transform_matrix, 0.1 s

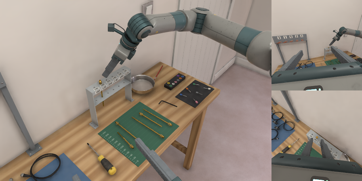R 656 -478 296, 53 -14 -84, -26 -97 0, 34. L 605 70 465, 48 -87 -12, -86 -49 11, 128. Camera 563 326 872, -3 -76 -65, -100 4 -1
right matrix: 0.809 -0.257 0.529 0.656 -0.215 -0.966 -0.141 -0.478 0.547 0.000 -0.837 0.296; gripper: 0.034
left matrix: 0.154 -0.864 0.480 0.605 -0.051 -0.492 -0.869 0.070 0.987 0.109 -0.120 0.465; gripper: 0.128

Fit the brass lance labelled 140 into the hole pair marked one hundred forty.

right matrix: 0.809 -0.257 0.529 0.659 -0.215 -0.967 -0.140 -0.479 0.547 0.000 -0.837 0.291; gripper: 0.028
left matrix: 0.153 -0.864 0.480 0.605 -0.050 -0.492 -0.869 0.070 0.987 0.109 -0.118 0.465
